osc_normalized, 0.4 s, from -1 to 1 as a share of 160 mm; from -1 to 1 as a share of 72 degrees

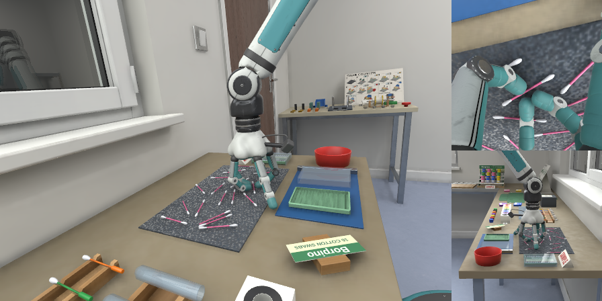R 572 202 -1, 1 0 -100, 85 53 1, 12, tips 0 -15 132, 110 -35 132, 8 11 132, -8 11 132, -111 -36 131. Base. Camera 300 669 246, 57 -78 -25, -82 -57 -11

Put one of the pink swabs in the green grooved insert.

[0.000, 0.000, 0.000, 0.000, 0.000, 0.000, 1.00, 0.000, 0.046, 0.000, 0.000, 0.000, 0.000, -0.031, -0.034, 0.002, 0.026, -0.037, 0.000, 0.000, 0.000, 0.000, 0.000, 0.000, 0.000]
